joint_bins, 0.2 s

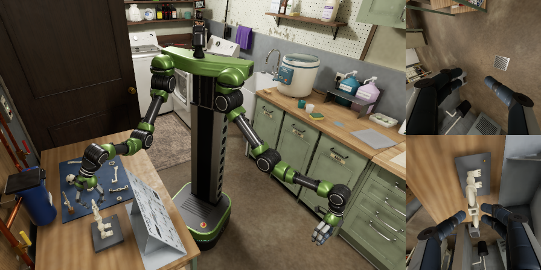R joints -11 47 72 -17 -80 -132, 781 -79 228, 14 24 -96, -84 55 2, 26, tips 0 -22 145, 12 21 146, -12 21 146. L joints 76 45 55 0 -90 -103, 330 834 107, 60 -17 -78, -65 46 -60, 40, tips 0 29 146, 12 -28 147, -12 -28 147. Torso joints 579. Base. Camera 1127 684 1069, -72 -42 -55, -52 85 2

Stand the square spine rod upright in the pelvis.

137 107 165 139 135 160 57 128 127 128 128 128 128 128 128 128 128 128 128 128 128 128 81 128 128 128 128 128 128 128 128 128 128 128 128 128
